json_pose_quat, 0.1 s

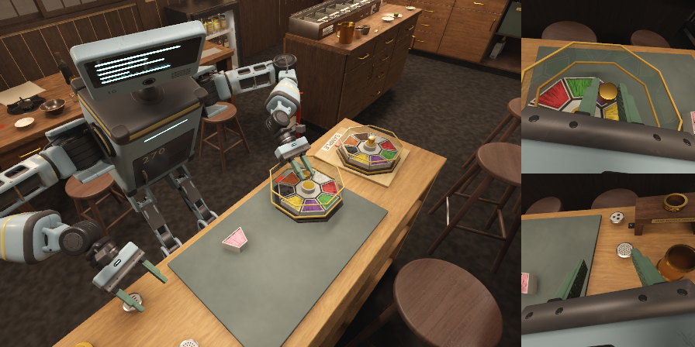R 555 -334 167, 79 22 -58, 27 -96 -1, 68. L 580 244 163, 82 -22 -53, -25 -97 0, 27. Base. Camera 990 -374 855, -52 51 -68, 72 69 -4
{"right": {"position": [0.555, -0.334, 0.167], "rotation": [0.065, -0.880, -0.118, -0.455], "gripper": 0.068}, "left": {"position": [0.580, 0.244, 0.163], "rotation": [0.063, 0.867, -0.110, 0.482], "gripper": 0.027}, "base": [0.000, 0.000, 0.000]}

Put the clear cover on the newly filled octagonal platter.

{"right": {"position": [0.554, -0.335, 0.168], "rotation": [0.066, -0.880, -0.118, -0.456]}, "left": {"position": [0.569, 0.276, 0.147], "rotation": [0.062, 0.867, -0.109, 0.483], "gripper": 0.017}}
